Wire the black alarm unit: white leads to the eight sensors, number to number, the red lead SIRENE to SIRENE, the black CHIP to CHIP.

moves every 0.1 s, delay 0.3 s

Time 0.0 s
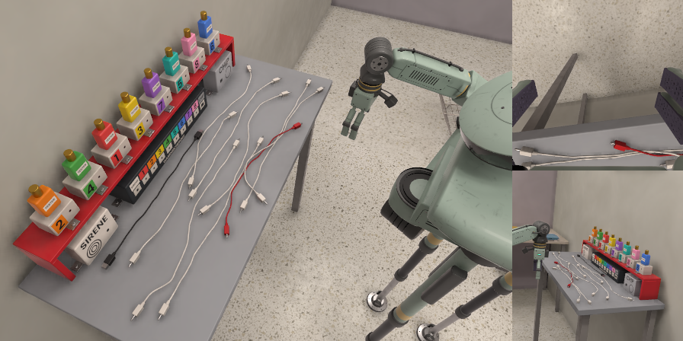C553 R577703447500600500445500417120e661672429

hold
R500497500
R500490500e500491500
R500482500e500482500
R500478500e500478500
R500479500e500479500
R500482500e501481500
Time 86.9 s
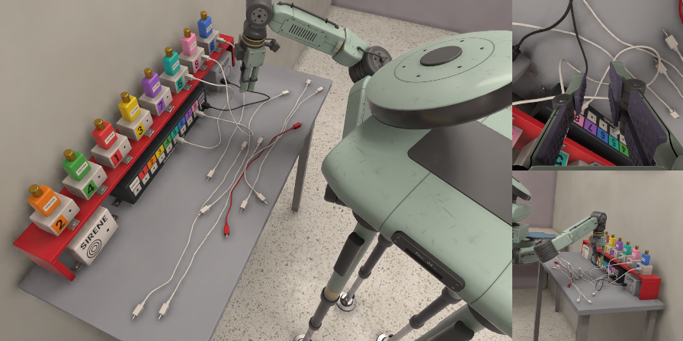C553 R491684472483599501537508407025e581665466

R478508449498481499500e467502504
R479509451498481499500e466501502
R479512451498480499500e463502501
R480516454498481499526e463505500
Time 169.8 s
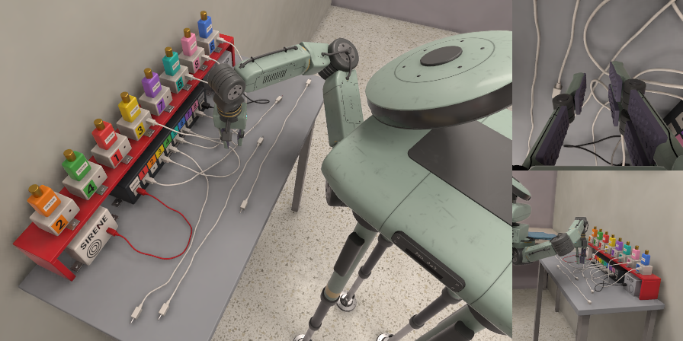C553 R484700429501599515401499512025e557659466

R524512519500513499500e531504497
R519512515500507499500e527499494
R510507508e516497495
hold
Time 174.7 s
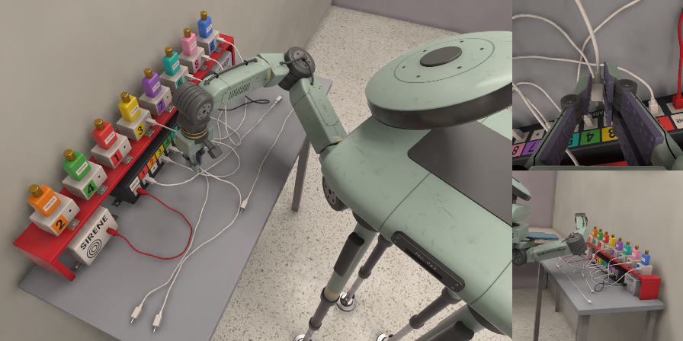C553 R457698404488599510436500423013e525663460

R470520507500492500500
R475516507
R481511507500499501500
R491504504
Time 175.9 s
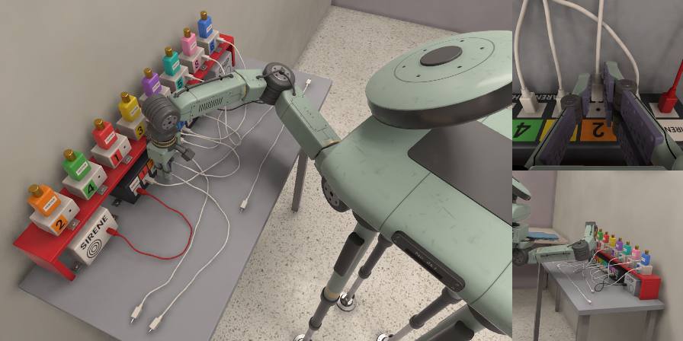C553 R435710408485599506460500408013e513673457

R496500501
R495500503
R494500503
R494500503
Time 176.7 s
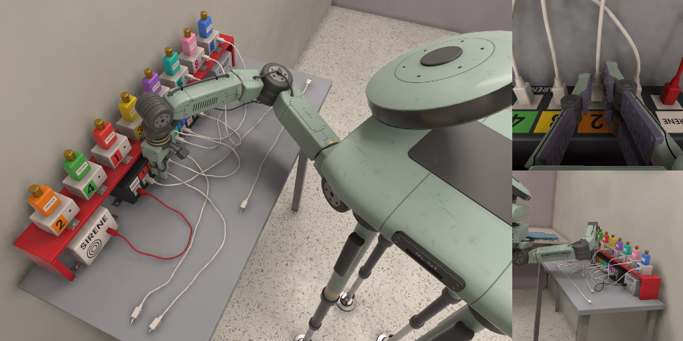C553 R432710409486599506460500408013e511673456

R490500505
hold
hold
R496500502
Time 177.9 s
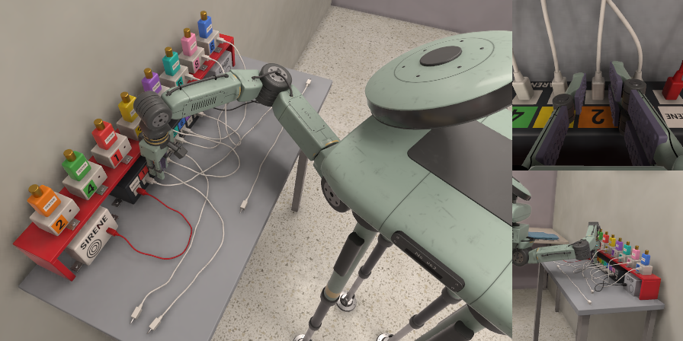C553 R430710410485599506460500409025e511673456

R531475496500514500500e518480504
R533471509500518500500e524480506
R531469524500519499500e528483508
R528469533499520499500e530484508
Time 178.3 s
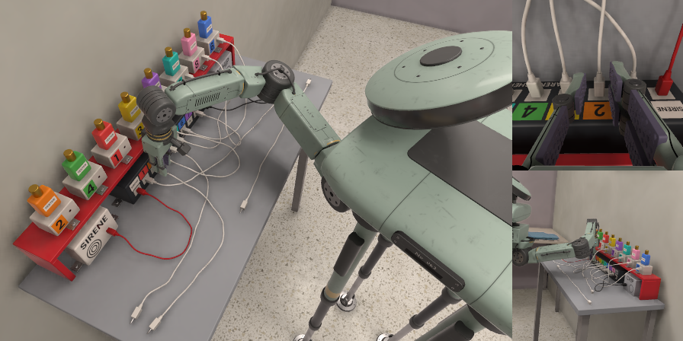C553 R435704408485599507456500410025e513669456

R527472535500520499500e531486508
R529479537500520499500e533490509
R533485539500520499500e538493510
R534493538500519500500e539498510
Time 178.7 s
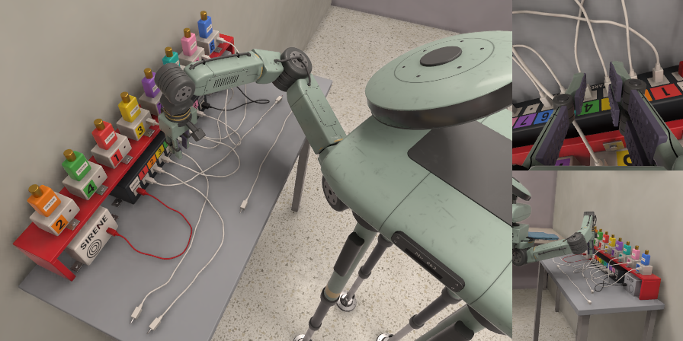C553 R448691416487599510433499426025e526661459

R536496538500519500500e540500509
R537498539500520499500e541502508
R537498539500520499500e545493501
R536499538500519499500e548487496
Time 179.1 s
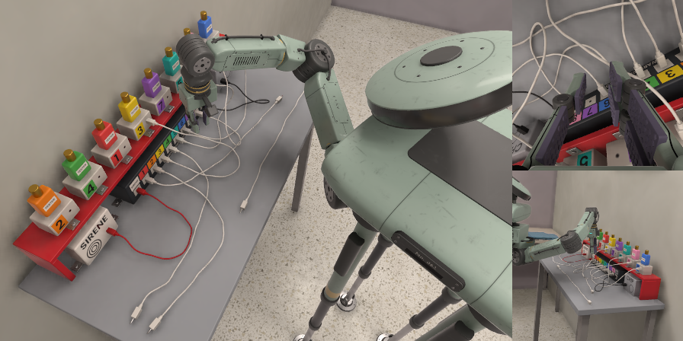C553 R462684433491599513414499449025e541658464

R537498537500519499500e544491495
R537498538501520500500
R536498538501519500500
R536498539500519499500
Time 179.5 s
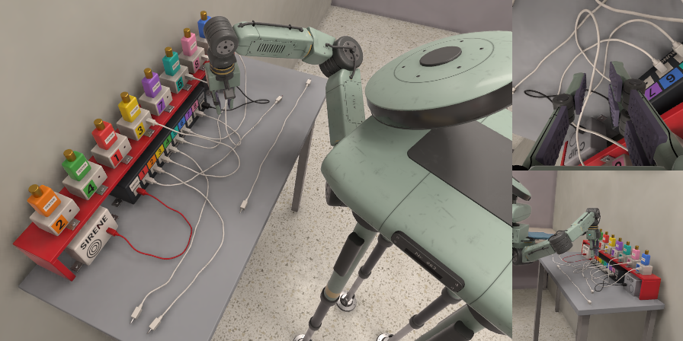C553 R478683450496599515403499476025e561656465

R536499538500519499500e530501494
R537501538500520500500e530501493
R535504536500520500500e527504494
R531517533500520499500e526500491
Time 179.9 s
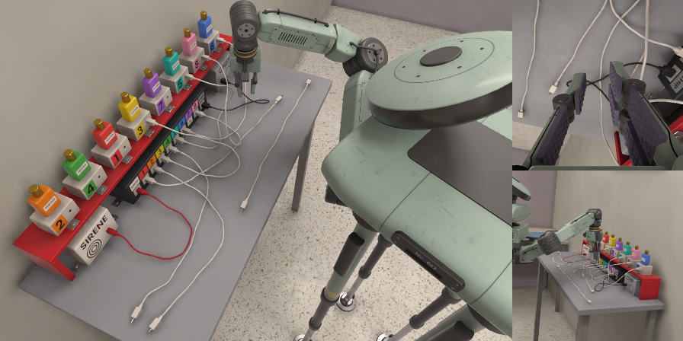C553 R492682464499599516400499502025e577657464

R525532527501519499526e525498489
R520540522501519500500e521505494
R516542517500517500500e515513500
R511536512500512500500e510514502
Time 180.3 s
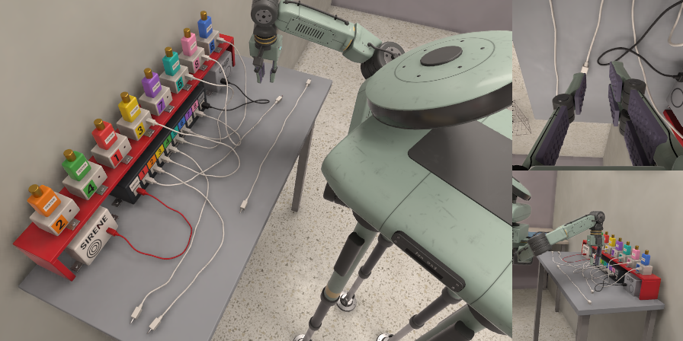C553 R509686482505599514406500535025e589658460

R507527508501506500500e508512501
R504513504501502500500
R502504501
R500500500500500500500
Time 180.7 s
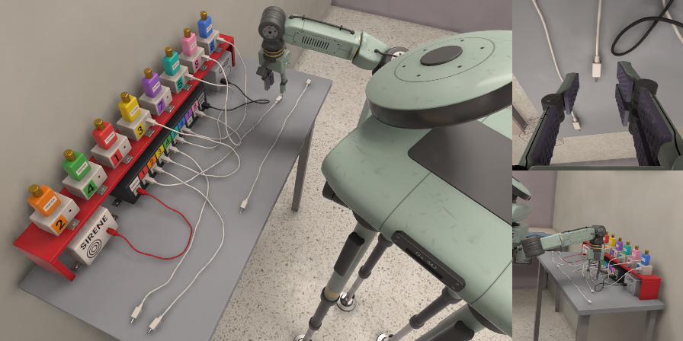C553 R517703490509599513418500557045e596662459

hold
hold
hold
R500506500500500500470
R500513500
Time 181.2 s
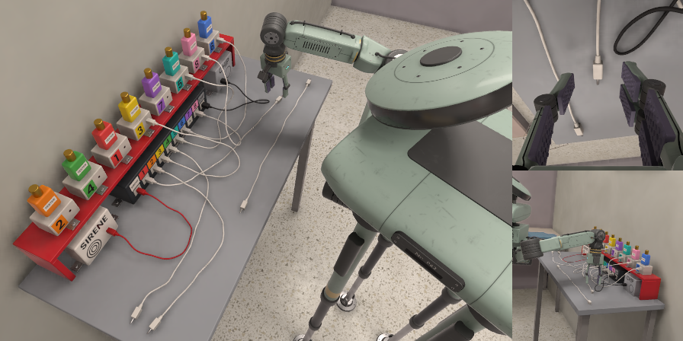C553 R518706491509599513419500558051e598664459

R500519500
R500521500
R500519500
R500513500
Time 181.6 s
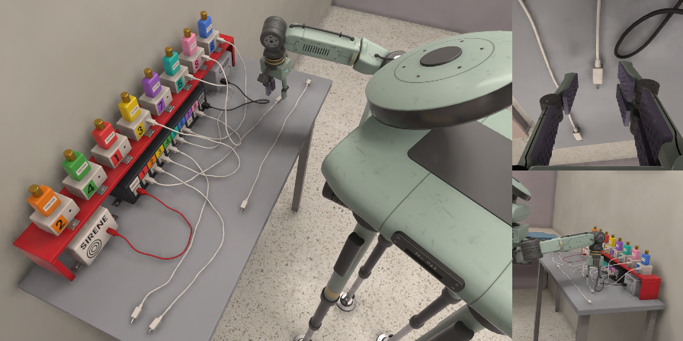C553 R518710491509599513419500558039e598665460

R500507499
hold
hold
R500500500499500500479
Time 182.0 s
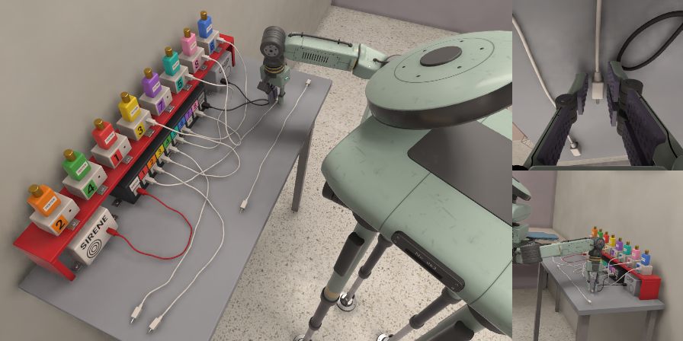C553 R518717491509599513419500558021e599669461

hold
hold
hold
hold
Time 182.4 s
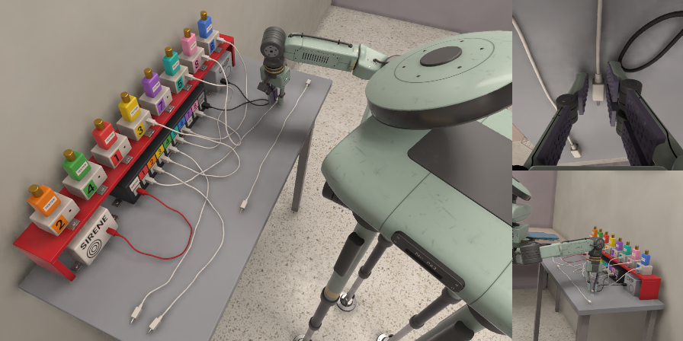C553 R518717491509599513419500558020e599670461

hold
hold
hold
R500490500501499500500e500491497
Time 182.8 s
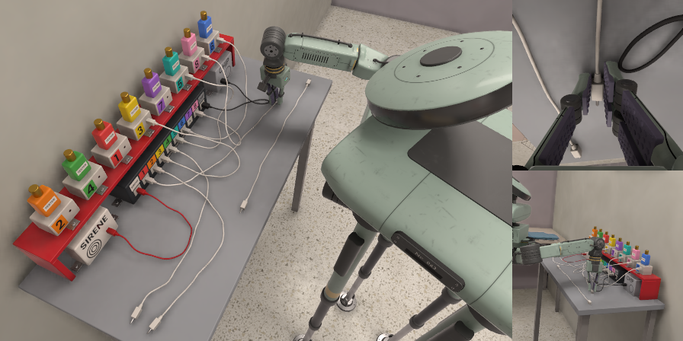C553 R518717491509599512419500558013e599670461

R500479499500497500500
R500468494500493500500
R500461486500488500500
R501458475500485500500
R502460467500484500500e504483490
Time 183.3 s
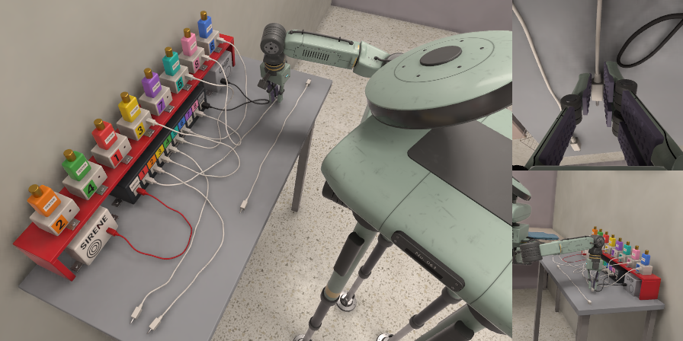C553 R518714491509599513418500557013e599667460

R501462462500484499500e503483490
R500465459499484499500e501485492
R497468456499483500500
R494473453499483500500
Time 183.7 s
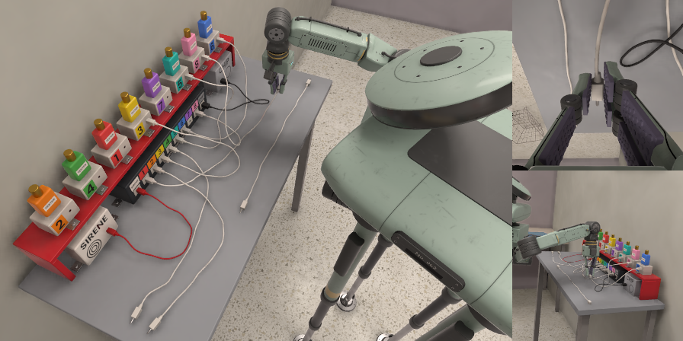C553 R518695481505599515408499538013e600661457

R489481451499484499500
R484488449499484499500
R481492449499483500500
R480495449499483500500e477486502
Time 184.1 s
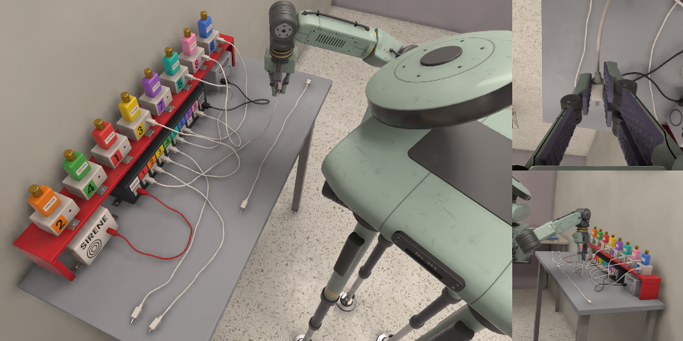C553 R517681462502599516401499514013e600655454

R479496448499484500500
R479496448499484500500
R479496449499483500500
R477497449499483500500e454493507
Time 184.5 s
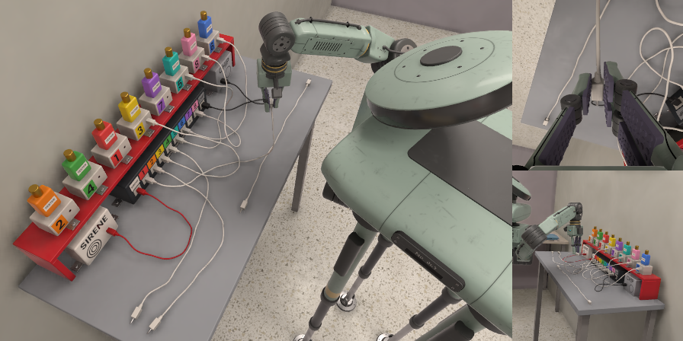C553 R509677440498599516401500489013e591649455

R472498452499483500500e444496507
R466499457499484500500e438500506
R460500464499484500500e431506504
R455502470499484501500e433509500
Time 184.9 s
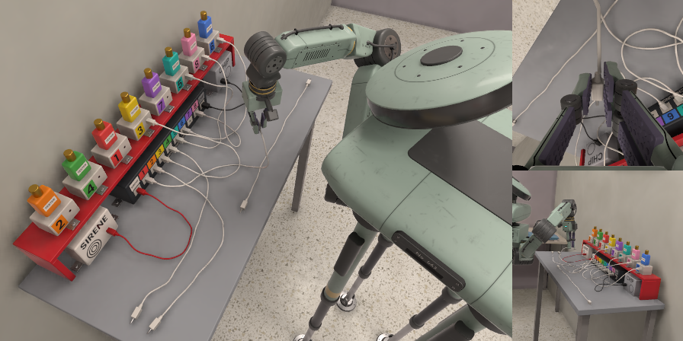C553 R500675418495599516406501465013e575643456

R450503474499483501500e441505493
R449504477499483501500
R448504481500483501500
R448504486500484501500
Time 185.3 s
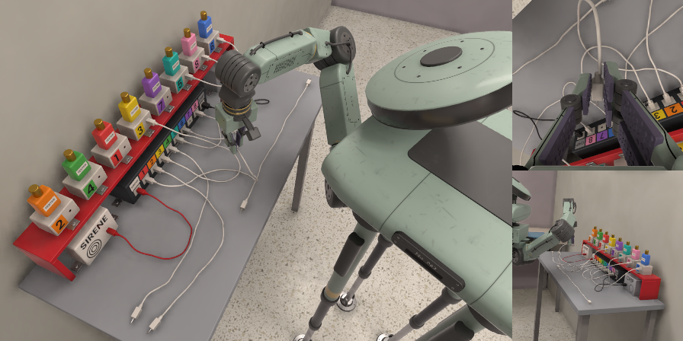C553 R484675402492599513418501443013e546644456

R446504494500484501500
R445505503500484501500
R445506512499483501500e472514492
R448507518500484502500e477513493
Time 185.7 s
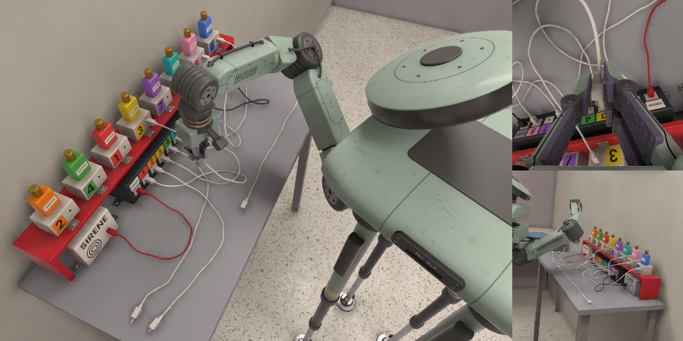C553 R461677393490599510434501425013e525645450

R452506519500489502500e479512492
R458505517500494501500e480509490
R466504514501497501500e484506490
R476503511e489504492
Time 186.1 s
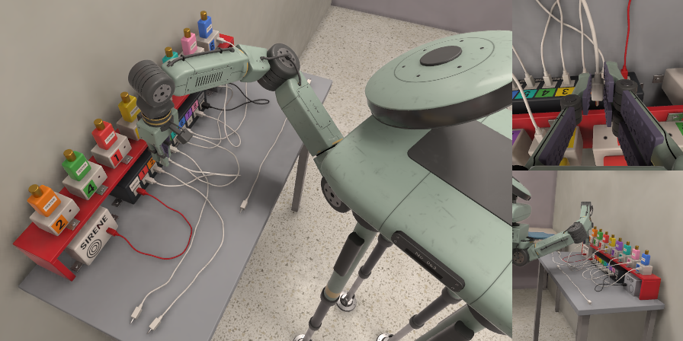C553 R438679397487599507455500411013e512651445

R488501506e496502497
hold
R500500501
hold
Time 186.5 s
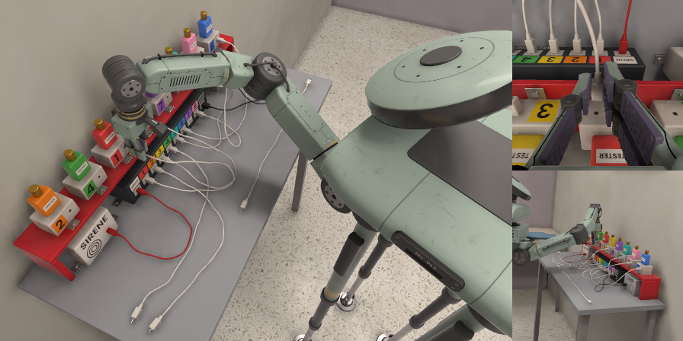C553 R424680402487599506460500408013e504654441

hold
hold
R499500500
R497501501
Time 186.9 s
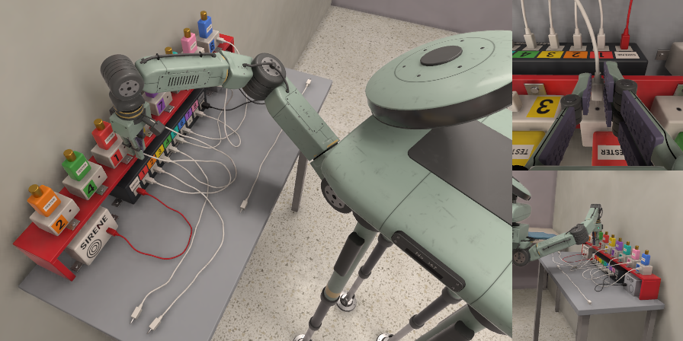C553 R423680403486599506460500408013e504654441

R496501502499500500500
R495501502
R495500502
R495500502
R495500503
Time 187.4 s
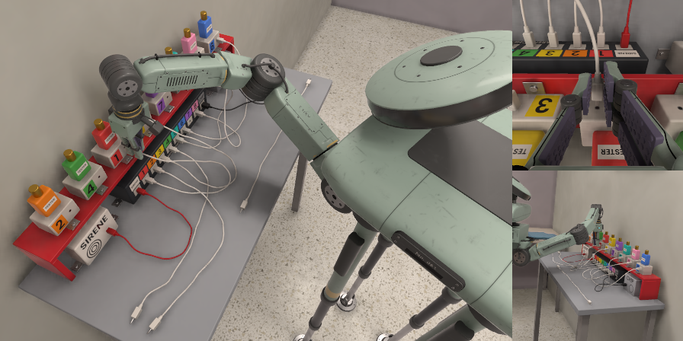C553 R422681403486599506460500408013e504654441

R495500503
R494501503
R494501503
R493501503
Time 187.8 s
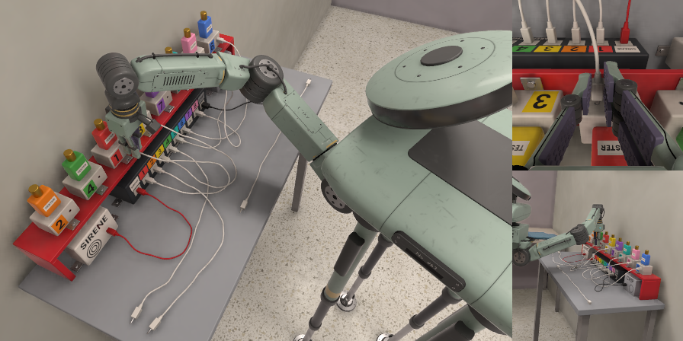C553 R420681404486599505460499408013e502655440

R492501504
R491501504
R490501505
R490501505
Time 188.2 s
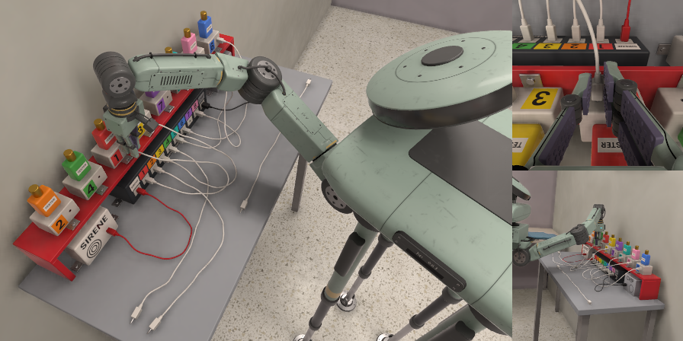C553 R419681404487599505460500408013e501655439

hold
hold
R496501502
R499501501501501503512
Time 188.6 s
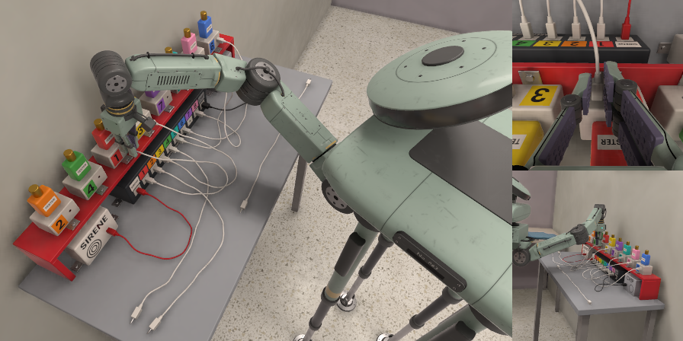C553 R418680405488599505461500408013e500655437

R499501501
R500501500
hold
R501499500
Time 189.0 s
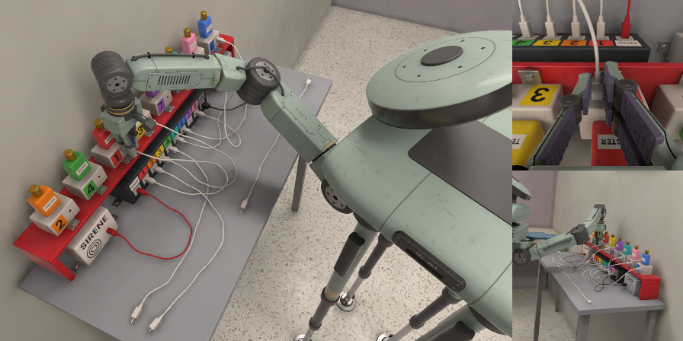C553 R418681405487599505460500408015e501655438

R506494498
R513489494500499500500e508492502
R523490489500493500500e514493508
R530494485500486500500e516497513
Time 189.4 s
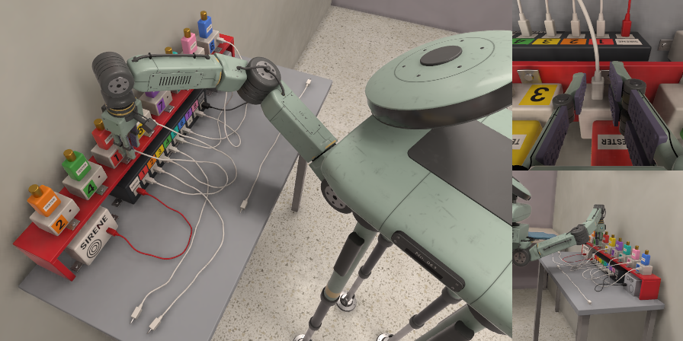C553 R418681405486599506460500408025e501655439

R531499479500482500500e513501513
R526502472500481500500e506504508
R516506466500481499500e496506500
R506510463500481499500e487507493
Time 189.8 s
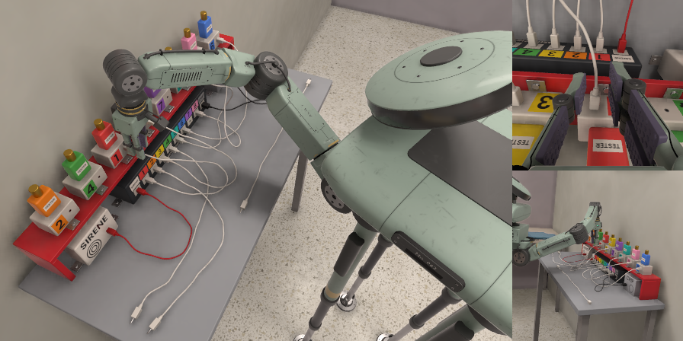C553 R427677401485599505470500405025e506653442

R501512461499480499500e483508490
R499512461499481499500e482508488
R498513462500481500500e481508486
R498514462500481500500e481509485
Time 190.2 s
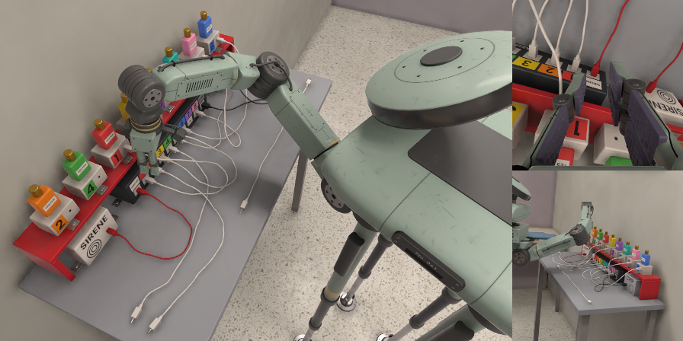C553 R434679389484599501494500400025e506655443

R498513462499481500500e482509484
R497512462499481500500
R497513462500481500500
R498513463500482500500
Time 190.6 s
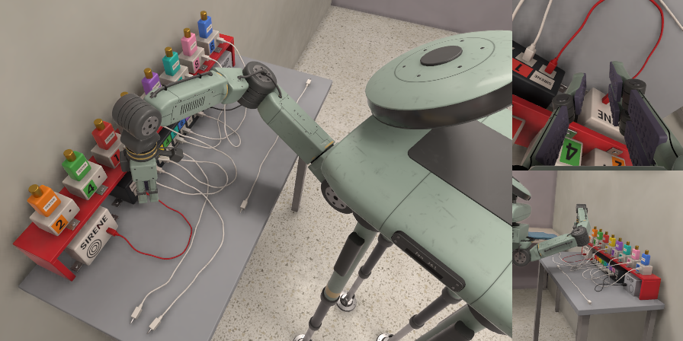C553 R434685370485599496526500404025e497658437

R498513463500482500500
R498513463499482500500
R498513462499481501500e485507478
R498513462500481501500e486506476
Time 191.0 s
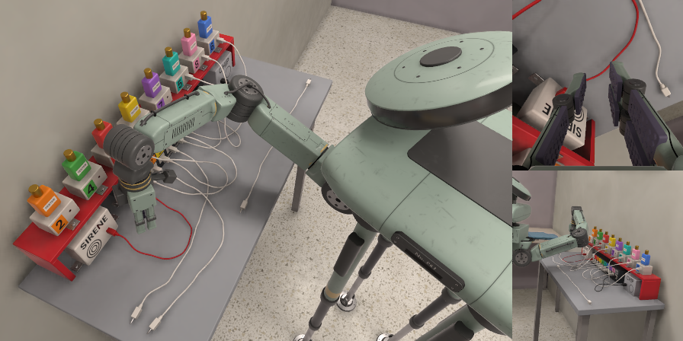C553 R433691353488599492553500415025e489662428

R498513463500482500500e486508474
R498514463499482500526e486510473
R498515464499481500500e488509474
R498516464500482500500e489510473
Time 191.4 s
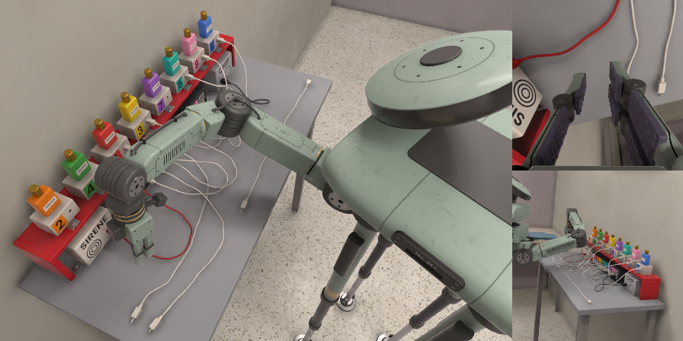C553 R432696339490599489572500431025e482666417

R498515469500487501500
R499513476500493501500
R500507488
hold
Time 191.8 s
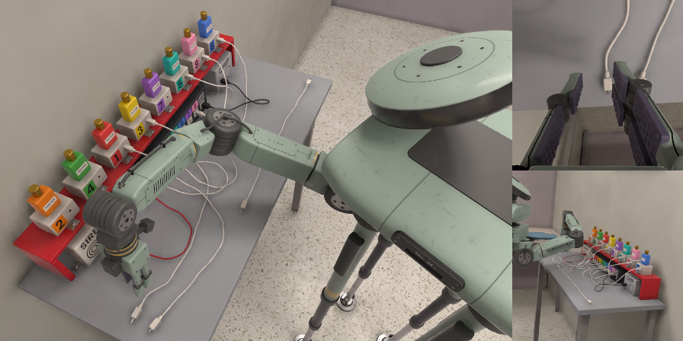C553 R431703321494599486590499456037e476670405

R500500500499500500500
hold
R500501500500500500474
R500506500
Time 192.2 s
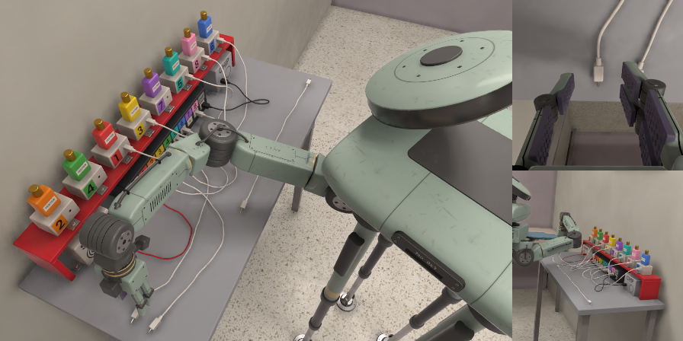C553 R431707314494599486593500462051e475672400

R500512499
R499518498500499500500
R499521498
R500519499
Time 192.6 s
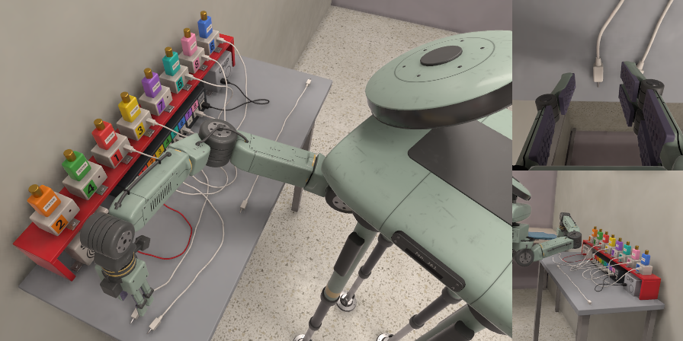C553 R431708314495599485593500462046e474672400

R500514500e500503503
R500507500e501500503
hold
hold
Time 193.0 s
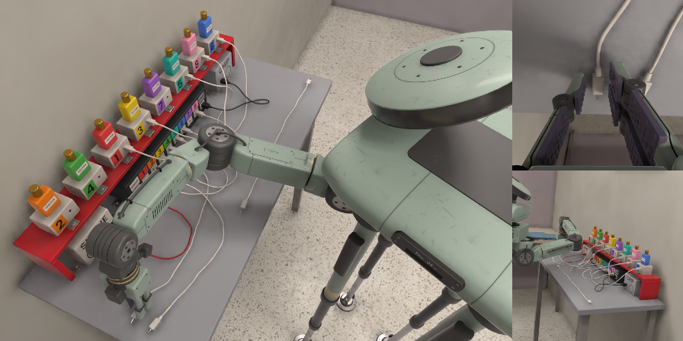C553 R431715314495599485593500463025e474677401

R500500500500500500475
hold
hold
hold
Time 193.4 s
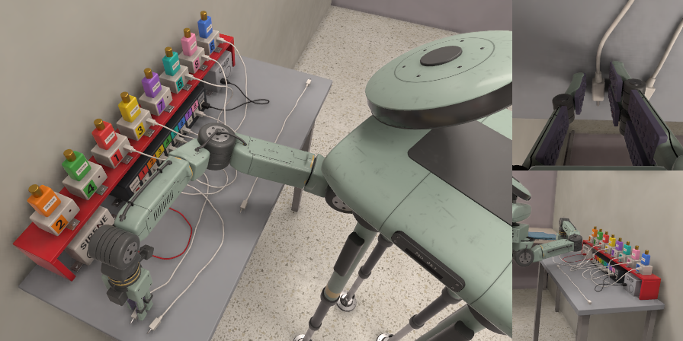C553 R431718314495599485593500463025e474677401

hold
hold
hold
hold
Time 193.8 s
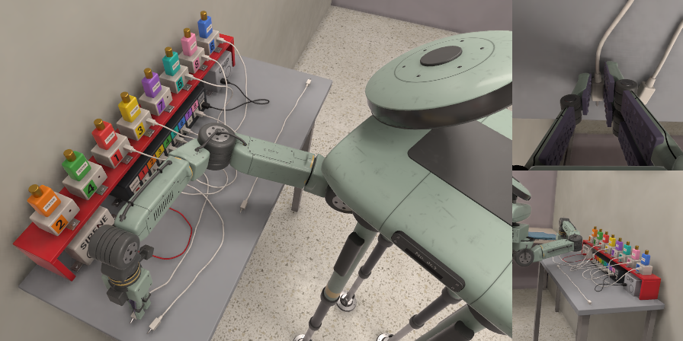C553 R431718314495599485593500463013e474677401

R500491500500501500500
R500481501500503500500
R501475503500510500500
R501473507500516500500
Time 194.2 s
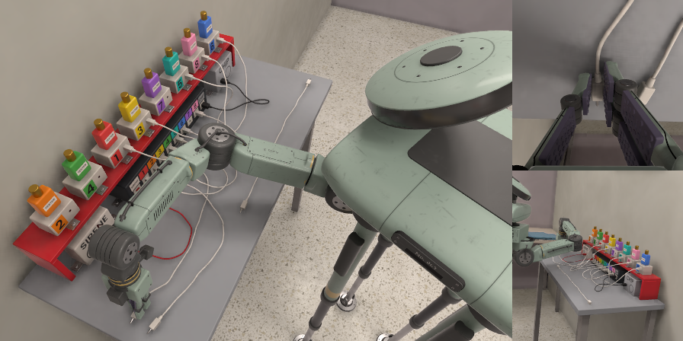C553 R431717314495599485593500463013e474677401

R501475514500518500500
R501479520500518500500e508483513
R501483524500518500500
R501484525500518500500
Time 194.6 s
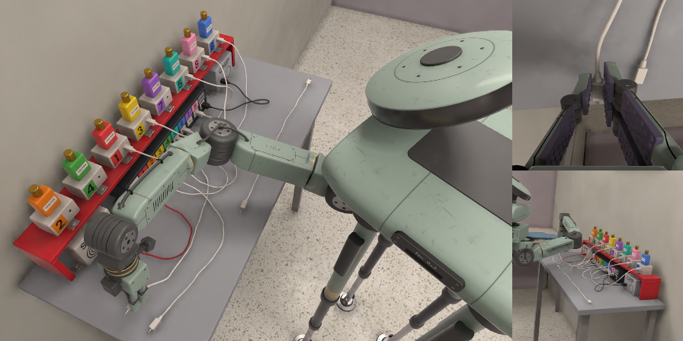C553 R431706316492599486585500448013e475672401

R502485526500518500500
R502486527500519500500
R502487528500519499500
R502487527501518499500e512487516
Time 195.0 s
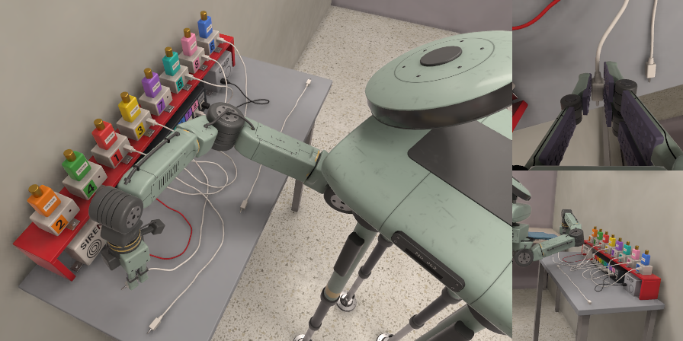C553 R431699326488599489568500426013e479666408

R502487527501518500500e513486516
R502487527500518500500e513488516
R502486527500518500500
R501486527500518500500
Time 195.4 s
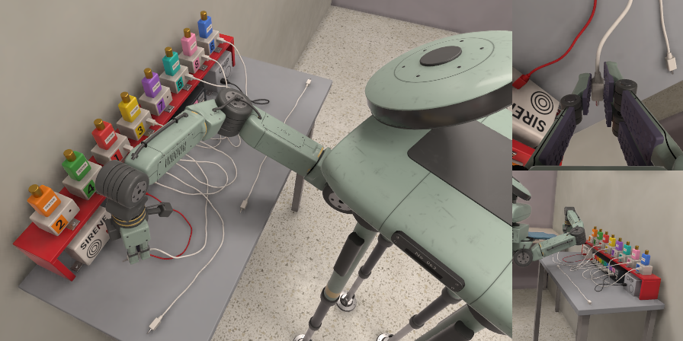C553 R432693338486599493544500410013e483662416

R500487527500519500500
R499488527500518499500
R497489527501518499500
R493490527501518500500e511490507
